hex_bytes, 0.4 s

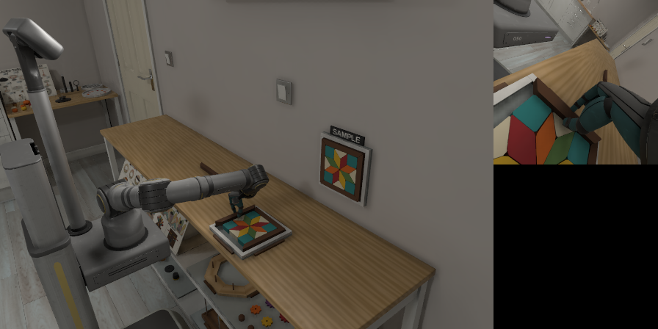R -73 723 1089, -3 100 2, -57 -3 82, 8, tips 13 24 104, 13 51 105, 6 37 53. Base. Camera 764, -2 44 90, 100 5 0

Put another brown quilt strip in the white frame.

7FD7FC816800800800FFF8037C480D7F783780E800800800800800800
